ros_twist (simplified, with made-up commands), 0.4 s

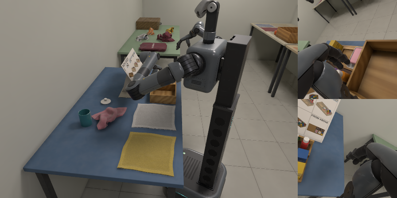R 373 -478 265, 0 0 -100, 100 0 0, 96, tips 17 -13 122, 29 106 123, 6 107 125, -18 107 121. L 416 -79 143, 5 -3 -100, 22 97 -2, 78, tips 17 1 123, 28 -93 125, 6 -95 125, -13 -40 67. Base. Camera -238 1114 789, 44 -73 -52, -86 -52 -1

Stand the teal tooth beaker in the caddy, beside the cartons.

right_twist: {linear: {x: 0.001, y: 0.000, z: -0.001}, angular: {x: 0.00, y: 0.00, z: 0.00}}
right_gripper: {position: 0.096}
right_thumb: {thumb_x: 0.000, thumb_y: 0.000, thumb_z: 0.000}
right_index: {index_x: 0.000, index_y: 0.000, index_z: 0.000}
right_middle: {middle_x: 0.000, middle_y: 0.000, middle_z: 0.000}
right_ring: {ring_x: 0.000, ring_y: 0.000, ring_z: 0.000}
left_twist: {linear: {x: 0.000, y: 0.000, z: 0.000}, angular: {x: 0.00, y: 0.00, z: 0.00}}
left_gripper: {position: 0.078}
left_thumb: {thumb_x: 0.000, thumb_y: 0.000, thumb_z: 0.000}
left_index: {index_x: 0.000, index_y: 0.000, index_z: 0.000}
left_middle: {middle_x: 0.000, middle_y: 0.000, middle_z: 0.000}
left_ring: {ring_x: 0.000, ring_y: 0.000, ring_z: 0.000}
cmd_vel: {linear: {x: 0.000, y: 0.000}, angular: {z: 0.531}}
